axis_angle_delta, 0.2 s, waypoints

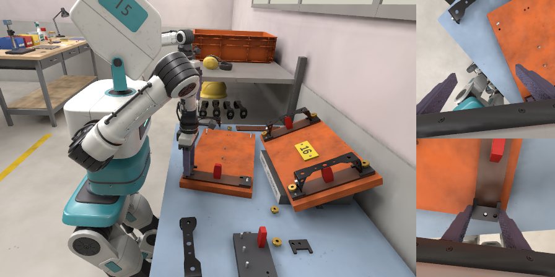R 300 6 917, 0 0 -100, -22 -98 0, 58. L 271 330 1109, 0 0 -100, 87 -50 0, 128. Base. Camera 328 -824 1497, 5 88 -47, 100 -3 4

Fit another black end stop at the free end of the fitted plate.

right position: 0.0 0.0 -0.1; rotation: 0.24 -0.93 0.27 0.1; gripper: 4.8
left position: 0.0 0.0 0.0
base: 0.0 0.0 0.0
